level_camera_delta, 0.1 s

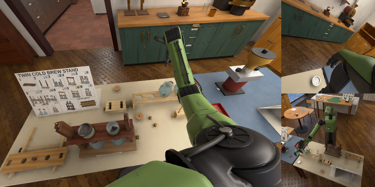R 190 434 606, -3 100 -3, 60 5 80, 76, tips 15 1 125, 24 92 125, 6 93 125, -10 40 66. Base. Head -25 52. Camera 685, 0 79 61, 100 0 0

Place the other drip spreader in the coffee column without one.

R503509505499501500499t500500500i500500500m500500500r500500500
